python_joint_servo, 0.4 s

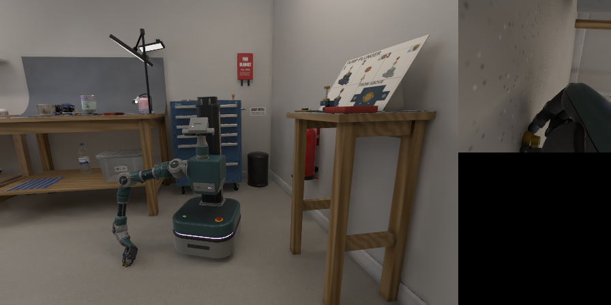R joints 46 77 -122 76 32 55 -47, 316 -403 12, 76 15 -63, -19 98 0, 7, tips 15 31 125, 15 62 127, 6 43 75, -10 40 66, -22 39 59. Torso joints 29. Base. Camera 1221 445 884, -95 -23 -20, -23 97 -2
arm.servo_j([0.797, 1.352, -2.138, 1.328, 0.562, 0.959, -0.827])
arm.gripper.move(0.007)
arm.move_thumb(0.015, 0.031, 0.125)
arm.move_index(0.015, 0.062, 0.127)
arm.move_middle(0.006, 0.043, 0.075)
arm.move_ring(-0.010, 0.040, 0.066)
arm.move_little(-0.022, 0.039, 0.059)
torso.move(0.029)
base.move(0.000, 0.000, 0.000)

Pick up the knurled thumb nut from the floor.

arm.servo_j([0.813, 1.362, -2.140, 1.333, 0.530, 0.962, -0.808])
arm.gripper.move(0.000)
arm.move_thumb(0.016, 0.037, 0.123)
arm.move_index(0.016, 0.056, 0.124)
arm.move_middle(0.006, 0.043, 0.072)
arm.move_ring(-0.010, 0.040, 0.063)
arm.move_little(-0.021, 0.039, 0.056)
